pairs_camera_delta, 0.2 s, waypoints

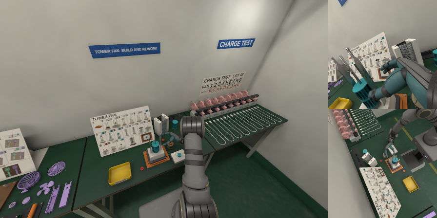R -6 216 756, -90 43 -6, -32 -57 76, 59, tips 13 4 105, 20 75 105, 6 76 105. Base. Camera 776, 0 -80 -60

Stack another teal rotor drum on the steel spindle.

position x=+35 y=-22 z=+45 rotation rx=+0.0 ry=+8.9 rz=+7.3 grip=+4 thumb thumb_x=+0 thumb_y=-3 thumb_z=+0 index index_x=+0 index_y=+2 index_z=+0 middle middle_x=+0 middle_y=+1 middle_z=+0 | base forward=+0 left=+0 turn_left=+0.0
